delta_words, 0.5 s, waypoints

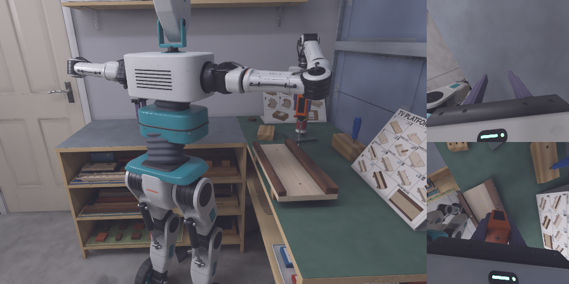R 367 277 1089, -1 100 -1, 88 0 -48, 42. L -425 440 1503, 0 100 0, 19 0 98, 60. Base. Camera 542, -1 36 93, 100 2 0

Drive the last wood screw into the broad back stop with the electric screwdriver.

R right 2 down 26 away 2 close 10 L right 0 B500500500
